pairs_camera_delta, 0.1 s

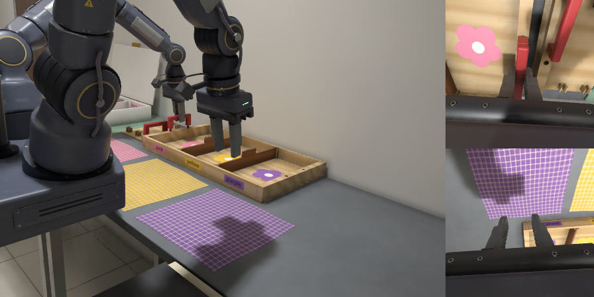R 9 -2 766, 7 89 44, -71 -27 65, 36. L -152 -108 1325, 5 91 41, -71 -26 66, 13. Base. Camera 1192, 6 -95 -31

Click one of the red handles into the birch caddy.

R: position x=+0 y=+0 z=+0 | L: position x=-1 y=+12 z=+4 rotation rx=+0.0 ry=+0.0 rz=-0.1 grip=-13 | base forward=+0 left=+0 turn_left=+0.0
